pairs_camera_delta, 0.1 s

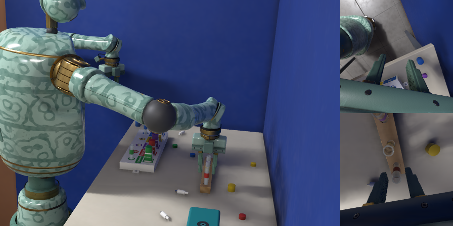R 126 191 1536, -5 95 31, 99 10 -13, 34. L -264 -102 2049, -5 95 32, 74 -17 65, 40. Base. Camera 731, 5 -95 -31

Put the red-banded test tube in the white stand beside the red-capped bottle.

R: position x=+1 y=+3 z=+1 rotation rx=+0.1 ry=+0.0 rz=-0.1 | L: position x=+0 y=+0 z=+0 | base forward=+0 left=+0 turn_left=+0.0
